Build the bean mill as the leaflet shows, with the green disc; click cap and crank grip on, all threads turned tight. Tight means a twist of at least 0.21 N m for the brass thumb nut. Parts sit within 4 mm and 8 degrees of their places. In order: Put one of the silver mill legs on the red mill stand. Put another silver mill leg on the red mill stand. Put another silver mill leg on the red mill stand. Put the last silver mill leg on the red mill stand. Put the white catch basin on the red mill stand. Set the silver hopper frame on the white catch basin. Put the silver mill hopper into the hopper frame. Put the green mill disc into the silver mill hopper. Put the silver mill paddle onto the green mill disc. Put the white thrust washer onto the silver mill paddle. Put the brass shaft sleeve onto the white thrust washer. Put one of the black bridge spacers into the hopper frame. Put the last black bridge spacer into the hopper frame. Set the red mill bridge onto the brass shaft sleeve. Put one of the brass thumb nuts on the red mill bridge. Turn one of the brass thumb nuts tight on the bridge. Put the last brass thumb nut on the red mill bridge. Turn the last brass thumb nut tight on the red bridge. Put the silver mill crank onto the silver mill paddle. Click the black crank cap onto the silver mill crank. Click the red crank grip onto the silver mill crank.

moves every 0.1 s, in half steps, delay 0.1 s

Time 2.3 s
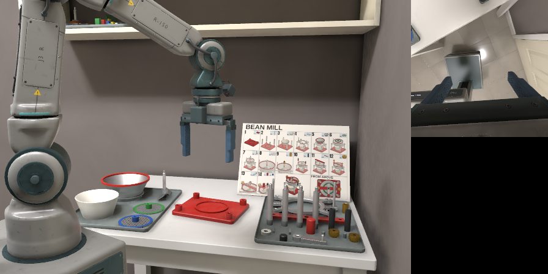C510 R501548476500600500583500444110e425452451

hold
B503500497
B513500491
B526500481
B539499471
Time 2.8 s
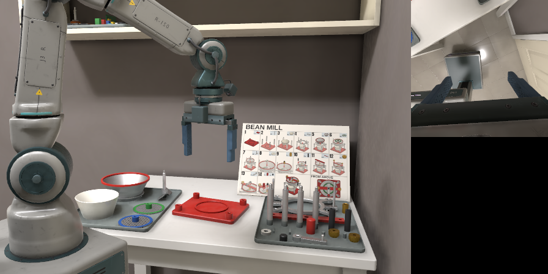C510 R502548477500600500582500443110e426452452

B550498462
R501500499 B559498456
B566497453
B570497450
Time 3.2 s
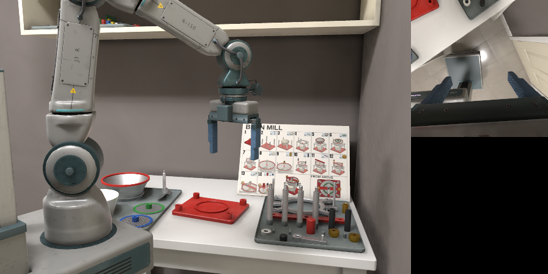C510 R519548483500600500576500434110e438452465

B571496448
B568497451
B563497455
B556498461
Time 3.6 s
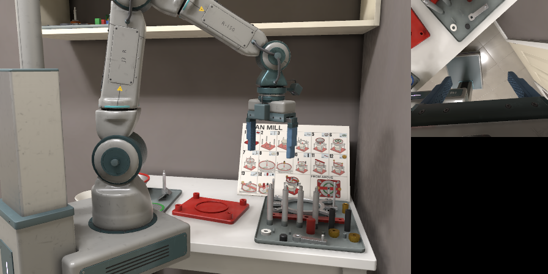C510 R542548489500600500565500424110e459452482

B546498467
B534499476
B521499486
hold
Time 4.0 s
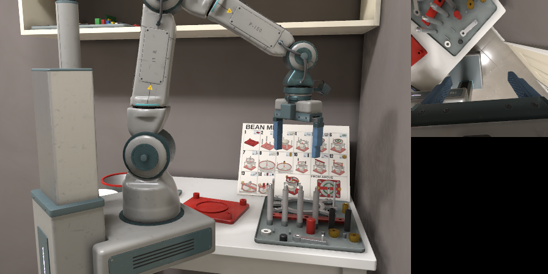C510 R556548491500600500559500419110e475452492

R497500501
hold
hold
R502500501
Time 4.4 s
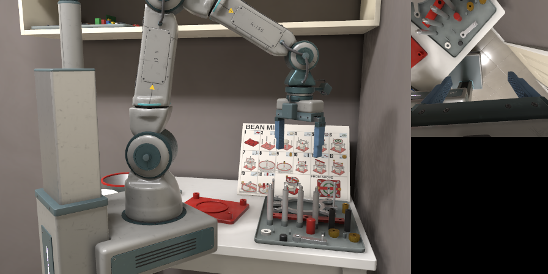C510 R557548491500600500558500419110e477452493

hold
hold
hold
R498490517500502500495
R495484536500502500482
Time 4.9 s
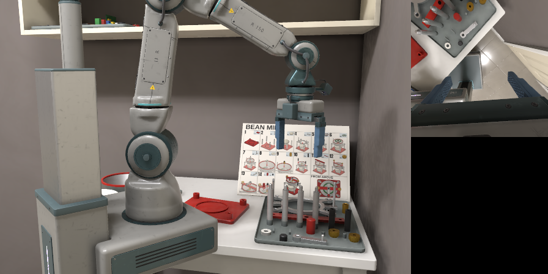C510 R557548491500600500558500419110e477452493

R490504565500504500500
R489534585500506500487
R490552596500506500500
R489554598500506500488
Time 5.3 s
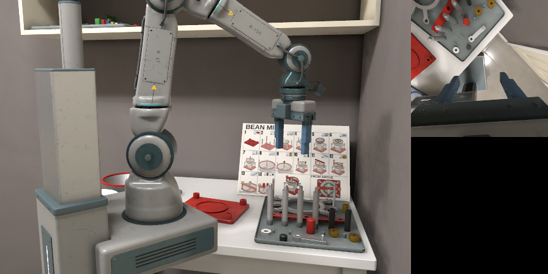C510 R555551505500600499555500417079e476452494

R486554599500508500500
R486554599500508500487
R486554599502506501500
R487554597502506501488
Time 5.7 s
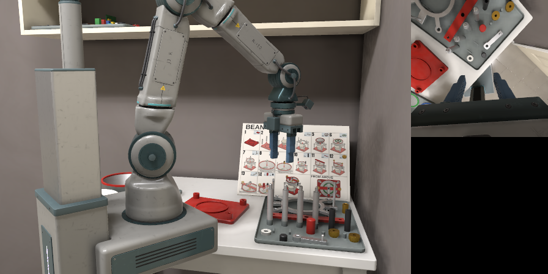C510 R553562525500600499551499414054e484453497

R488554595500506500500
R488552591501506498496
R490552570501506498500
R494548545
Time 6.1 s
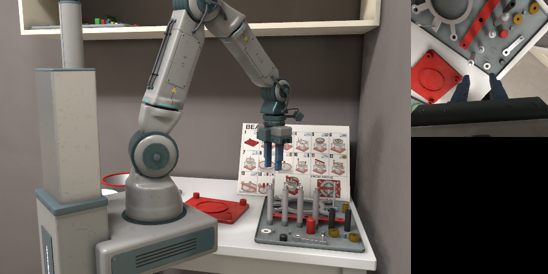C510 R550573543500600499548499412038e494456504

R499532520
R499514506502500501500
hold
hold
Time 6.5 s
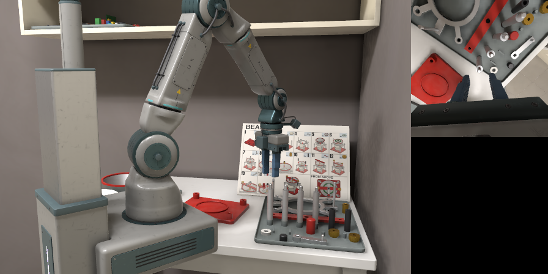C510 R550578547500600500547500411038e499459508

hold
hold
R502516501
R504536502
R504552505
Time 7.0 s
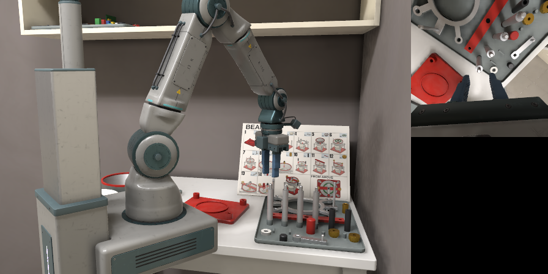C510 R550579547500600500547500411038e500459508

R504554502
R500554500
R500552500
R500546500
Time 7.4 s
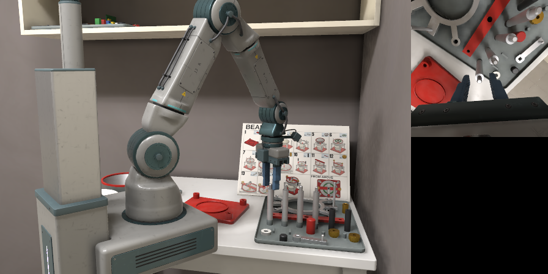C510 R550588548499600500547500411038e507463511

R500536500
R500520500
R500508500
hold
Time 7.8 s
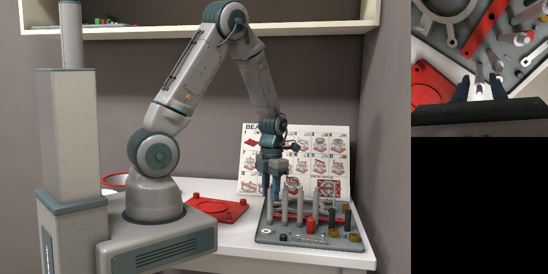C510 R550597548499600500547500411038e512466514

hold
hold
R500498500500502500462
hold
hold
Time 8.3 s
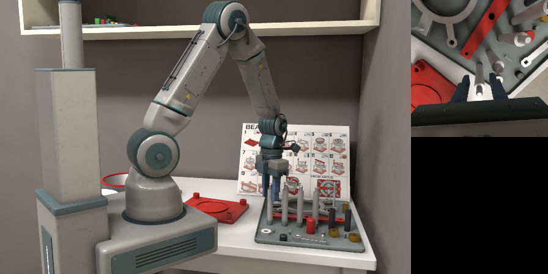C510 R550597548500600500546500411026e512466514

hold
R500500500
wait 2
R500474500
R492450502
R459440512
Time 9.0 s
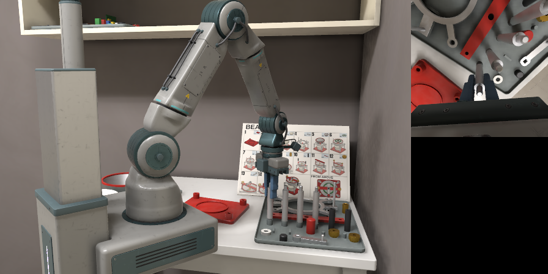C510 R550594548500600500546500411017e511466514

R422454524
R395470535
R385482538
R381488536500502500500
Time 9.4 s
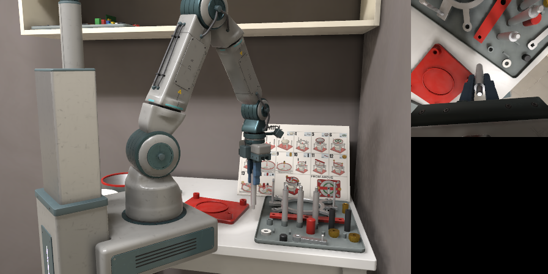C510 R535586553500600500546500411017e498459512

R380490538
R380490538
R383490537
R383490537499502502500
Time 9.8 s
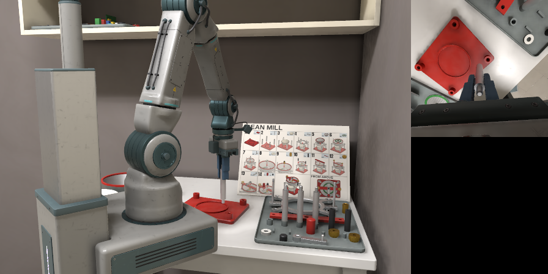C510 R511584561501600500545500411017e486456513

R383488537
R380490538
R385492536
R407506530502502501500
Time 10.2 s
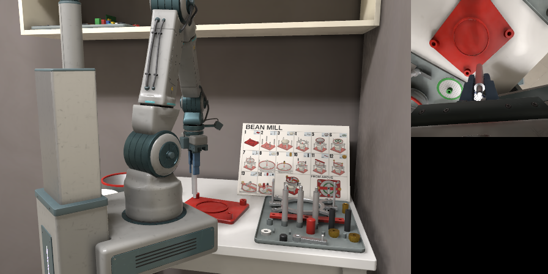C510 R487582569500600499544499410017e478455514

R437520521
R469520511
hold
hold
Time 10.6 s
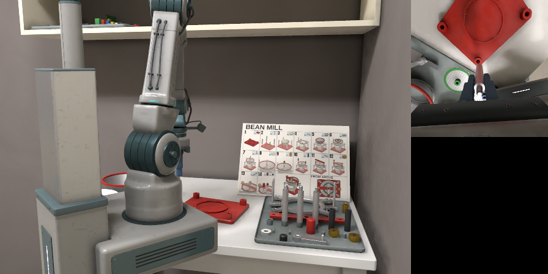C510 R476585572500600500543500410017e476456518

hold
hold
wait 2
R500502500
R501506503
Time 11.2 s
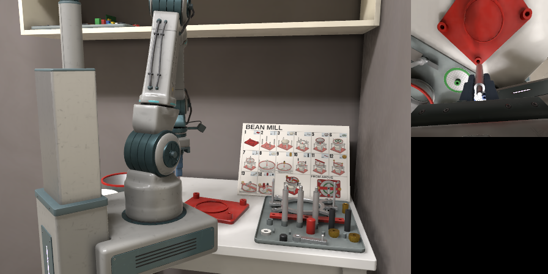C510 R476584572500600500543500410017e477456518

R501510503
R503512504
R501512503
R501510503
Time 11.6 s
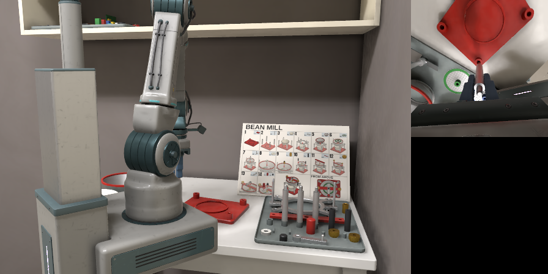C510 R476586573500600500543500410017e478456521

R501510503
R501512503
R501512503
R500512500
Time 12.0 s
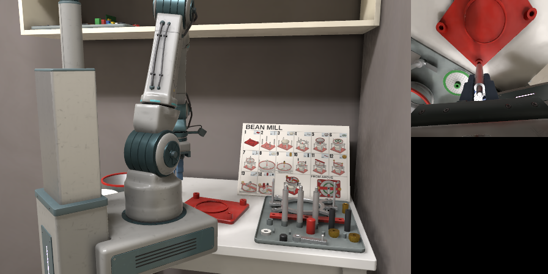C510 R476589573500600500543500410017e479457523

R500512500
R500512500
R502512501e511506513
R500510500e512506511
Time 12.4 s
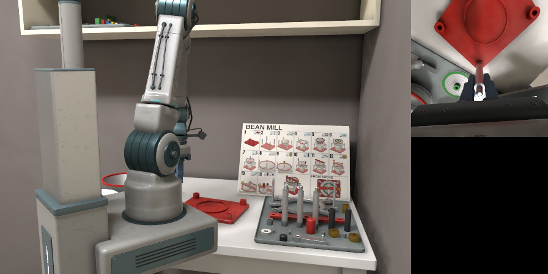C510 R476591574500600500543500410017e479458526

R500512500e508506511
R500512500
R500512500
R503510499
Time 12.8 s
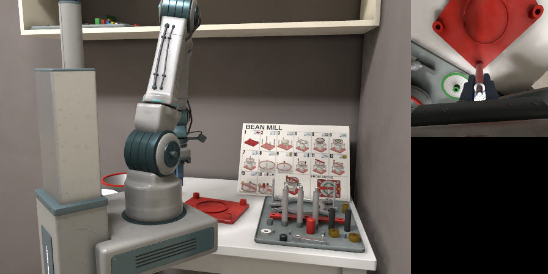C510 R476594574500600500543500410017e481460528

R500500500
hold
hold
hold
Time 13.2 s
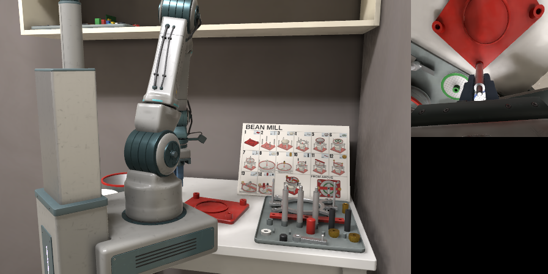C510 R476594574500600500543500410017e481460528

hold
hold
R500500500500500500513
hold
hold
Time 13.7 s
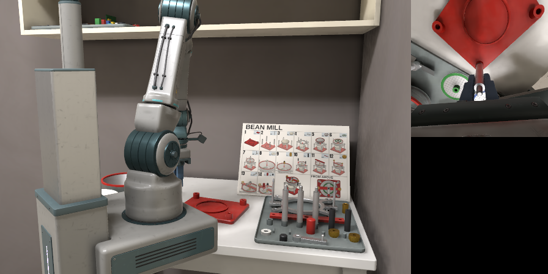C510 R476594574500600500543500410017e481460528

hold
R501498498
R501480498
R501456498
R503428499
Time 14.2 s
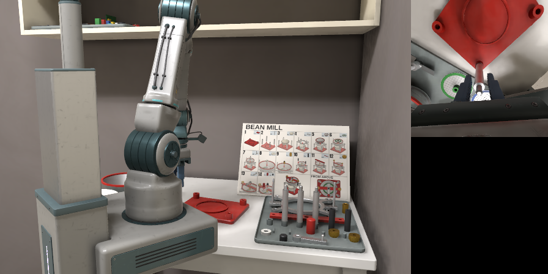C510 R476593573500600500543500410030e481459527

R508414498
R538428488
R577458475500498500503
R607486464
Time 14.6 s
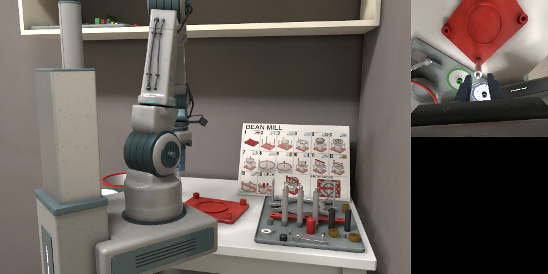C510 R479578573500600500543500410030e475454513

R615498462
R615502462
R615504462
R615504462498498499500
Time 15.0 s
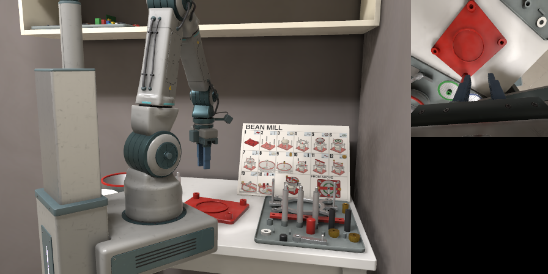C510 R501576565500600500544500410033e478454509

R615502462498498499503
R615502464
R617502463
R617502463501498498500
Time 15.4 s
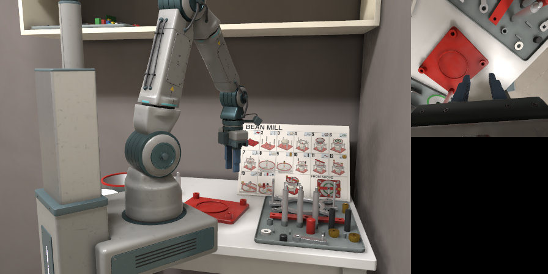C510 R524577558499600500545500411036e486455509

R615502462
R615502464
R612502464
R593514470
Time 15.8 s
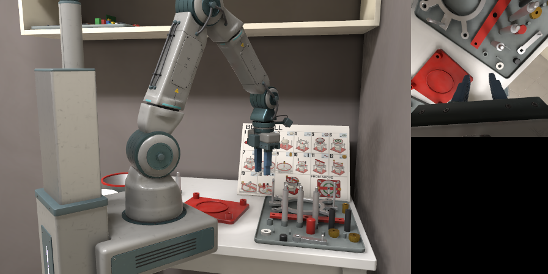C510 R544577551500600500546500411036e497458509

R566526478
R533524488
R513512498
hold
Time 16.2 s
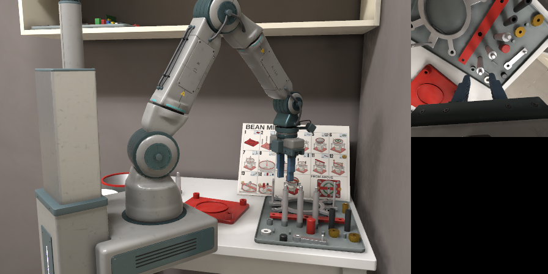C510 R561581545500600500546500411036e507463510

R497500501500498500500
hold
hold
hold
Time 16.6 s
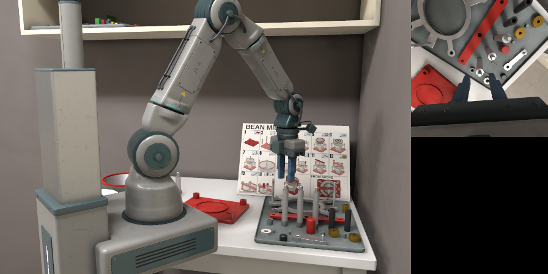C510 R561582545500600500546500411036e507463510

R500520500
R501542498
R501558498
R501558498
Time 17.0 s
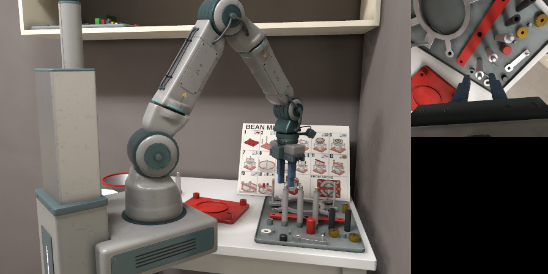C510 R561587545500600500547500411036e509464511

R500552500
R500544500
R500526500
hold
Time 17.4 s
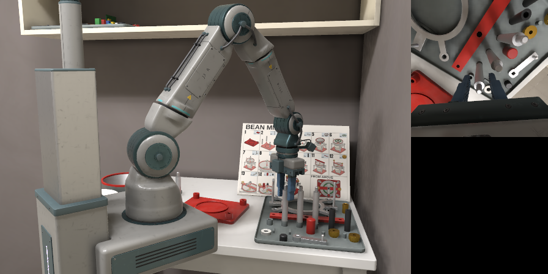C510 R561597545500600500546500411036e516468514

R500500500
hold
hold
R500500500500500500464
hold
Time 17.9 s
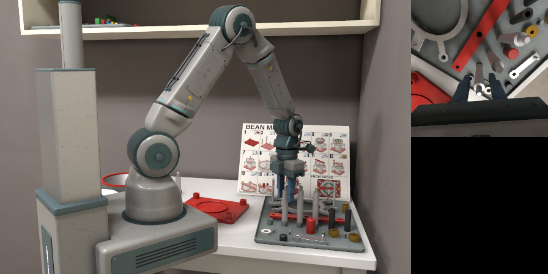C510 R562597545500600500546500411035e516469515

hold
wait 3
R500478500
R495456504e475480482
R473444522
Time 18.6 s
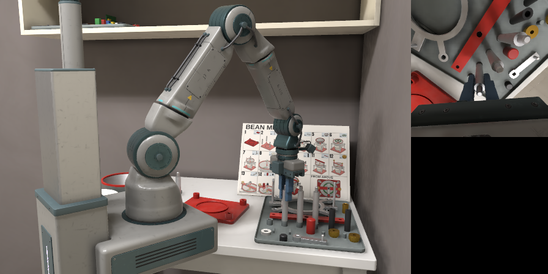C510 R561596545500600500546500411017e516468514

R448452543500502500500
R426468563
R417484571
R413494574
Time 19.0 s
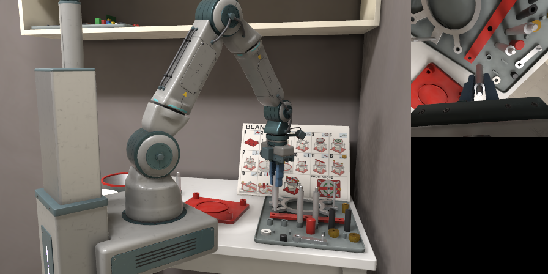C510 R553587552500600500546500411017e507463514

R413496574
R413494574500502500500
R413494574
R412494576
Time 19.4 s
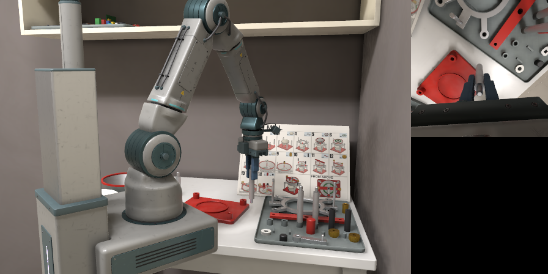C510 R536586567500600500545499411017e499462520

R412494576
R411494573
R412496571501502503500
R413496574
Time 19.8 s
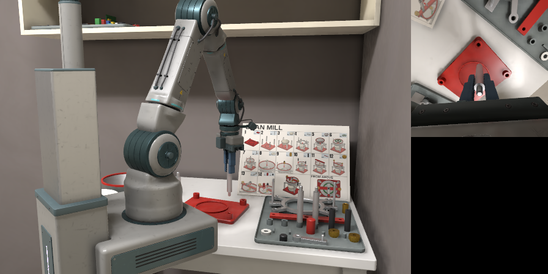C510 R518585582501600499545499411017e493462527

R413494574
R413494574500500500500
R418496570
R434510556
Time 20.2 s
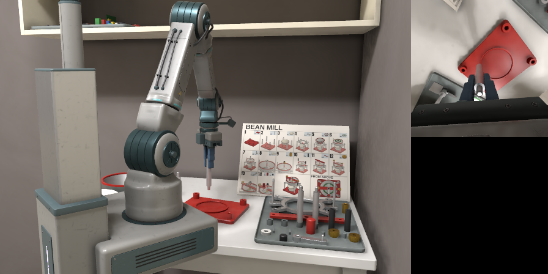C510 R501584597500600500544500410017e488464535

R456522536
R480520516
R494508506
hold
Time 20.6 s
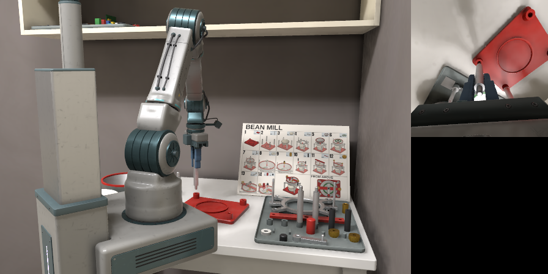C510 R491587605500600499544500410017e485467542

R500500500500502500500
R500500500
hold
hold
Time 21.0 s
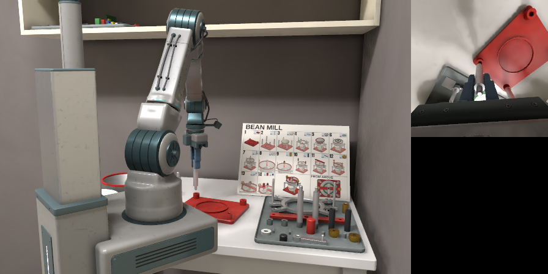C510 R491587606500600500543500410017e485467542

R501502498
R501506498
R501510498
R500512500
R500512500
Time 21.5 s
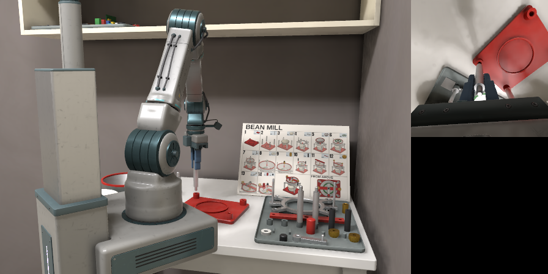C510 R491588605500600500543500410017e485468543

R501512498
R501512498501500498500
R501512498
R500512500
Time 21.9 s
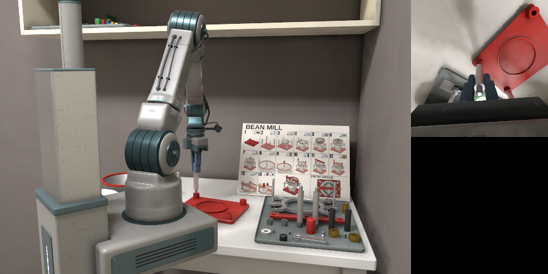C510 R491591605500600500543500410017e486469544

R503512499
R501512498
R500510500
R500510500
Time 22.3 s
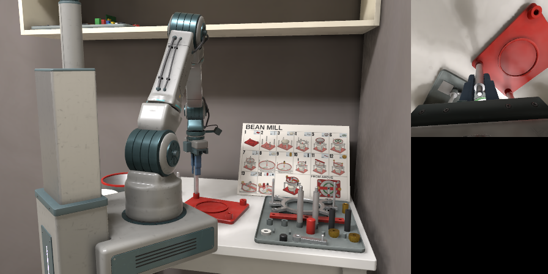C510 R491593605500600500543500410017e486470545

R502512501
hold
R500500500
hold
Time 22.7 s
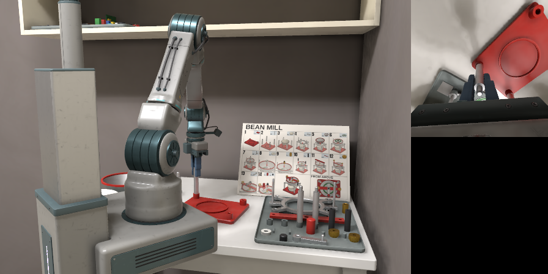C510 R491594605500600500543500410017e486470546

hold
hold
hold
hold
R500500500500500500513
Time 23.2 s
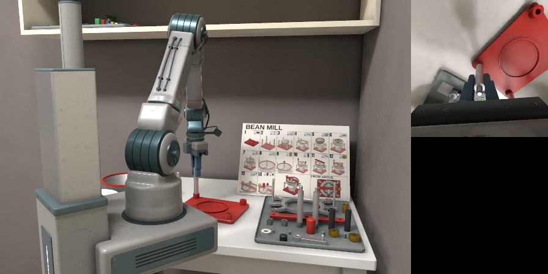C510 R491594605501600500543500410017e486470546

hold
hold
hold
R500488500
R501464498
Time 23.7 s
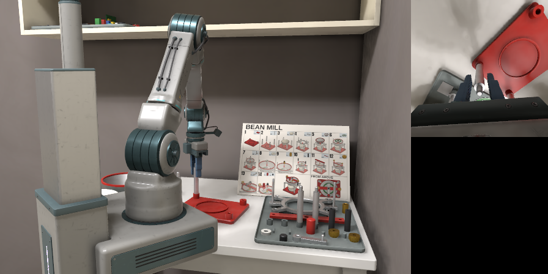C510 R491594605501600500543500410030e486470546

R501438498
R503416495
R520420484
R554446458
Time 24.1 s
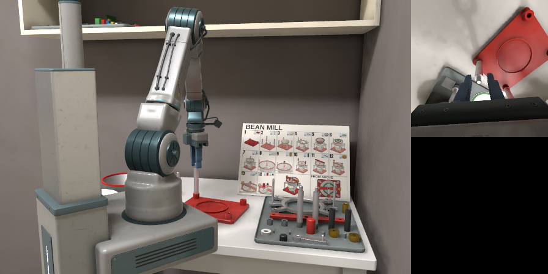C510 R491584605501600500543500410030e484466540

R584478436499500502503
R599496426
R599500426500498500500
R596502426
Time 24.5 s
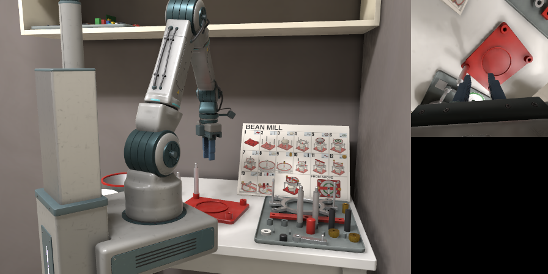C510 R505576594500600500543500410033e486461529

R597502425
R597502425
R598502426498498499500
R598500427498498499503
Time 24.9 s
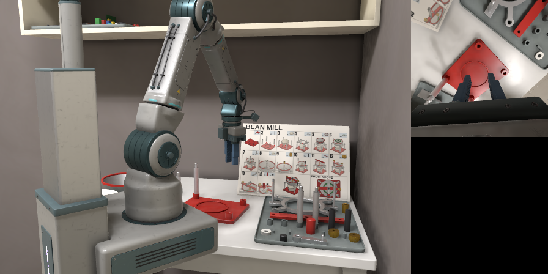C510 R525577579500600500544500410033e491460522

R598502427
R598502427500500500500
R597502425
R597502425500498500500
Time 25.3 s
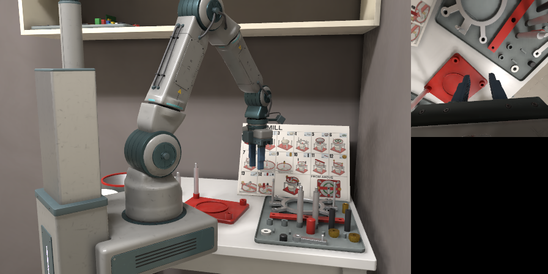C510 R544577565500600500545500411036e497460517

R596502426
R598502427
R587508435
R566520449
